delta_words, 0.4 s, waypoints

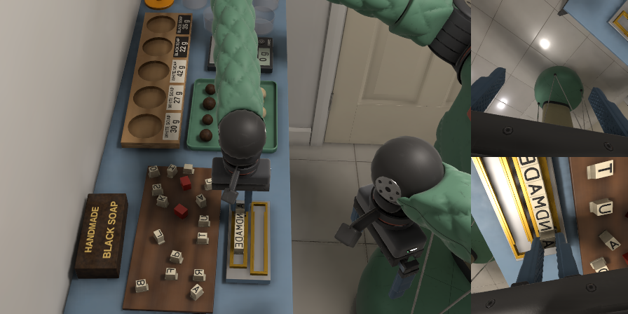R 18 988 730, 0 100 0, -100 0 3, 17. L 221 787 481, 0 100 0, -36 0 93, 110. Camera 1038, 1 76 66, 100 -1 0

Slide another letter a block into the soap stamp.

R down 9 tipaway 0 close 17 L right 0 tipaway 0
